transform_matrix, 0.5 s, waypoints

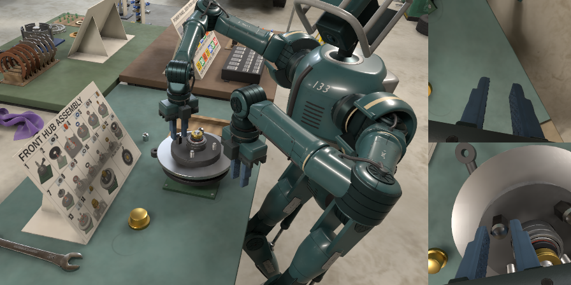R 440 -156 167, -1 0 -100, -96 -29 1, 26. L 369 169 244, -1 0 -100, -28 96 0, 25. Base. Camera 679 826 845, -28 -77 -57, -95 30 6
right matrix: 0.289 -0.957 -0.008 0.440 -0.957 -0.289 -0.001 -0.156 -0.001 0.008 -1.000 0.167; gripper: 0.026
left matrix: -0.959 -0.283 -0.007 0.369 -0.283 0.959 0.003 0.169 0.006 0.005 -1.000 0.244; gripper: 0.025
base: 0.000 0.000 0.000

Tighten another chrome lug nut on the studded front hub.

right matrix: 0.994 -0.110 -0.008 0.440 -0.110 -0.994 -0.003 -0.155 -0.008 0.004 -1.000 0.174
left matrix: -0.958 -0.286 -0.008 0.368 -0.286 0.958 0.003 0.169 0.007 0.005 -1.000 0.244
